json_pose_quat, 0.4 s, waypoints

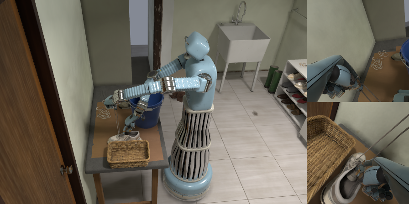R 516 129 112, -40 0 -92, 91 -5 -40, 0, tips 34 119 86, 32 168 127, 6 63 69, -9 58 63, -21 58 57. L 632 152 359, -25 -4 -97, -66 73 14, 0, tips 16 -84 125, 19 -93 128, 6 -70 80, -10 -65 57, -22 -62 51. Camera 526 1556 1477, -9 -79 -61, -99 10 1
{"right": {"position": [0.516, 0.129, 0.112], "rotation": [0.143, -0.709, -0.674, 0.148], "gripper": 0.000, "thumb": [0.034, 0.119, 0.086], "index": [0.032, 0.168, 0.127], "middle": [0.006, 0.063, 0.069], "ring": [-0.009, 0.058, 0.063], "little": [-0.021, 0.058, 0.057]}, "left": {"position": [0.632, 0.152, 0.359], "rotation": [0.122, 0.363, -0.923, -0.027], "gripper": 0.000, "thumb": [0.016, -0.084, 0.125], "index": [0.019, -0.093, 0.128], "middle": [0.006, -0.070, 0.080], "ring": [-0.010, -0.065, 0.057], "little": [-0.022, -0.062, 0.051]}}

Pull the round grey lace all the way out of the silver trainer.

{"right": {"position": [0.515, 0.128, 0.114], "rotation": [0.144, -0.710, -0.673, 0.150], "thumb": [0.035, 0.119, 0.087], "index": [0.031, 0.167, 0.127], "middle": [0.006, 0.063, 0.068]}, "left": {"position": [0.632, 0.151, 0.360], "thumb": [0.019, -0.105, 0.115], "index": [0.022, -0.071, 0.119], "middle": [0.007, -0.070, 0.076], "little": [-0.021, -0.062, 0.051]}}
